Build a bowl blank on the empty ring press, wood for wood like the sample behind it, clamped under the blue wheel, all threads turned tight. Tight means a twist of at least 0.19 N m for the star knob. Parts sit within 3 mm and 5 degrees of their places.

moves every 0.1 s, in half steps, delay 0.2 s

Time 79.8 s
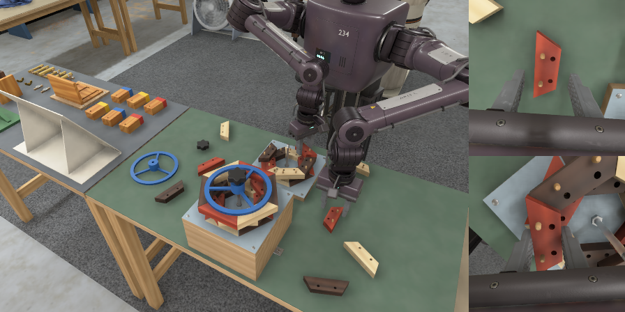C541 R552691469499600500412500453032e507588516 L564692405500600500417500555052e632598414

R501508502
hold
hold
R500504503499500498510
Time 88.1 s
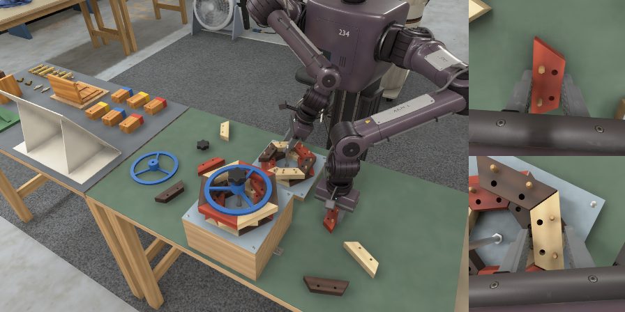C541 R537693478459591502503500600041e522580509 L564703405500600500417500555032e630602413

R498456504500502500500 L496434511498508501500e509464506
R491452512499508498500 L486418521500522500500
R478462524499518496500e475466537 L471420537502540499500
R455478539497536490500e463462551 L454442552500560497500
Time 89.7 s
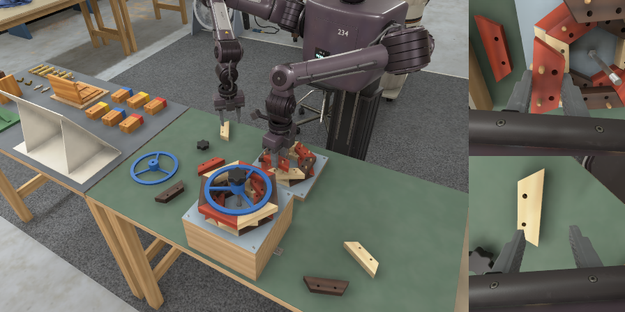C541 R487690516500600503599500511052e481590580 L526681447500600499573500568032e592584428

R500502500 L496524505
L503516500500504500500
hold
hold
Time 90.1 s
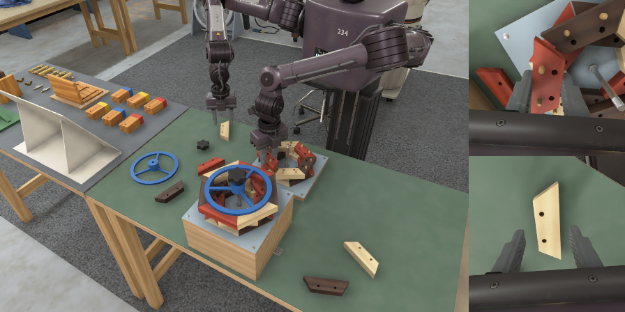C541 R482693519500600500600500499052e481593586 L521685453500600500588500547032e585585432

R503502500500502500500 L501500502
hold
hold
hold
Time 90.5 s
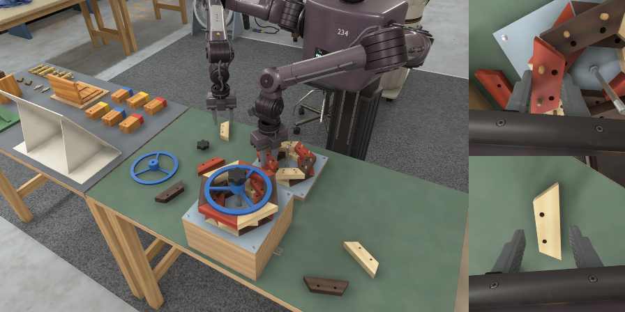C541 R482693519500600500600500499052e481593586 L521687453501600499589500546032e585586432

hold
R504500499 L506502498
R505500496
R505500496
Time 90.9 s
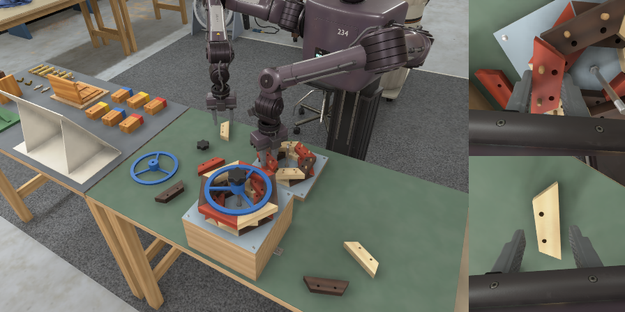C541 R482693519500600500600500498052e481593586 L521687453500600500589500547032e585586432

L503500498
hold
hold
R503514500 L503504500
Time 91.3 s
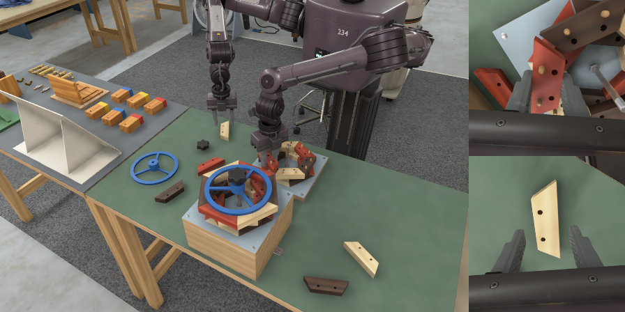C541 R482693519500600500600500498052e481593586 L521687453500600500589500547032e585586432

R503536500e494522495 L506506501
R503546500e491538494 L506510501
R503542500e492538496 L506514501
R503528500e496524501 L506516501
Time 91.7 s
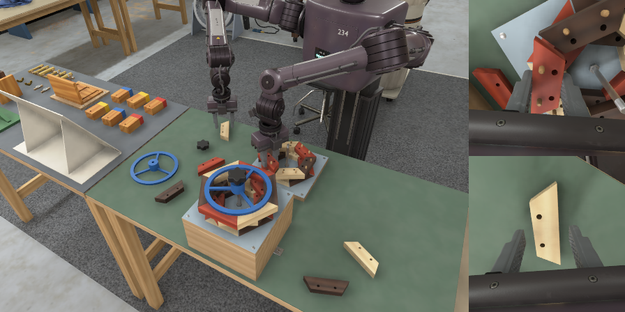C541 R482698519500600500600500498052e481595585 L522688453500600500589500547032e585586432

R503512500e498508501 L506514501
L504512502
L504514502
L503516500
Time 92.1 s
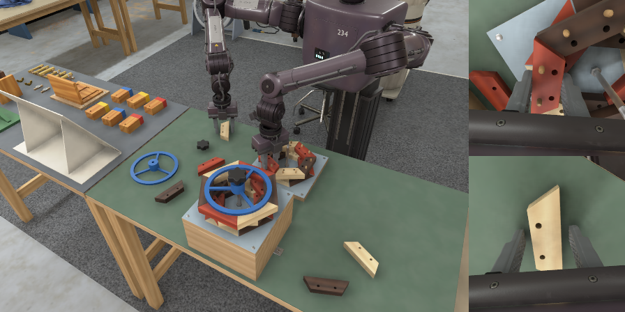C541 R482703519500600500600500498052e480601585 L522690453501600500589500547032e585588431

L502514499
L502508499
L503504500
hold
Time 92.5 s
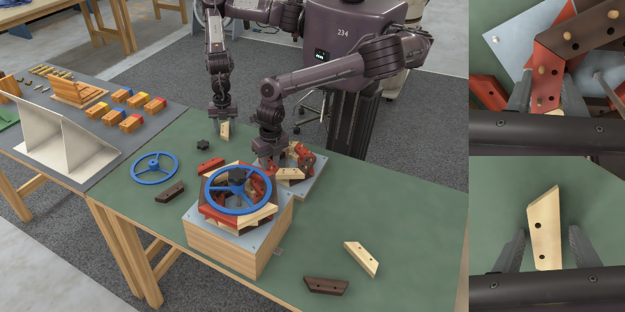C541 R482703519500600500600500498052e479601585 L522693453501600500589500546032e584589431

hold
R502502499498500501460 L503504500500500500510
R502502499498500501460 L503504500500500500509
R503500500500500500460
R503500500
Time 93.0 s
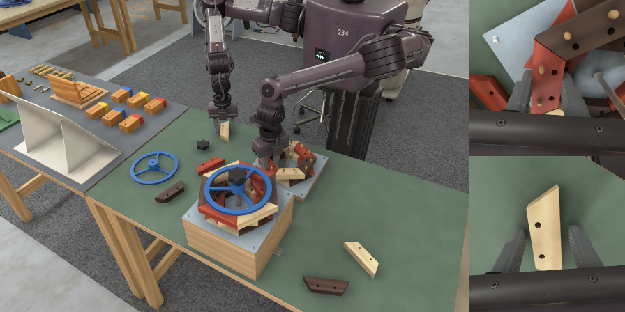C541 R482703519500600499600500499052e480601585 L522693453500600500589500547032e584589431

R503500500501500502460
R503502500501500502468
R503500500500500500500 L504498499
R503492500 L504488499
